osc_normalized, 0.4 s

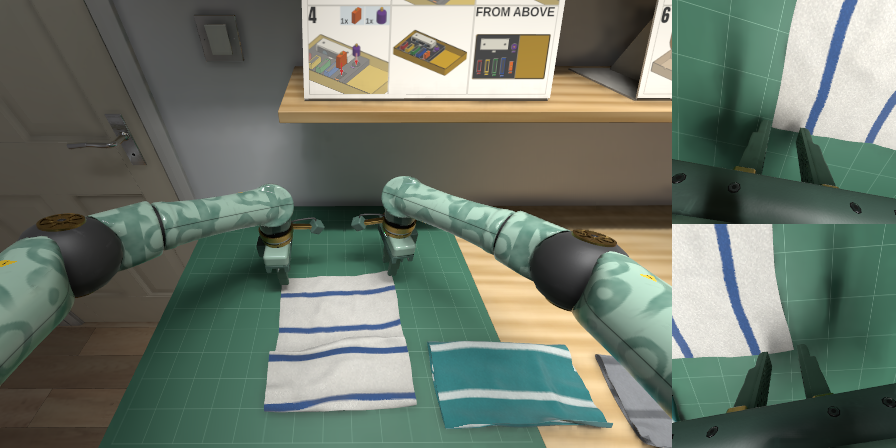R 594 -131 823, -1 0 -100, 99 17 0, 30. L 569 122 821, -1 0 -100, -100 -4 1, 30. Base. Head 0 43. Camera 153 0 1370, 73 0 -68, 0 -100 0

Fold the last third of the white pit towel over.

[-0.008, 0.006, -0.146, 0.000, -0.011, -0.001, 0.45, 0.011, -0.002, -0.142, 0.000, 0.000, 0.000, 0.45, 0.000, 0.000, 0.000, 0.000, 0.000]
